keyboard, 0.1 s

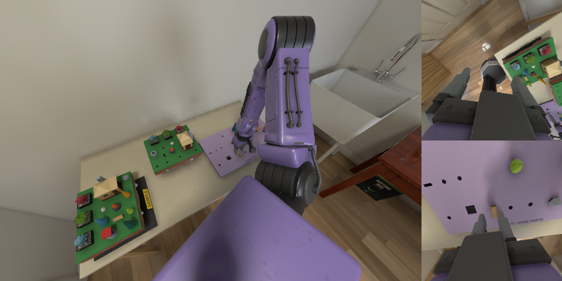R 156 653 422, 0 100 0, 87 0 49, 29. L -523 375 -106, 0 100 0, 26 0 97, 94. Base. Head -45 53. Camera 717, 0 80 60, 100 0 0

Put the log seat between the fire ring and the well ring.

R> d1 f2
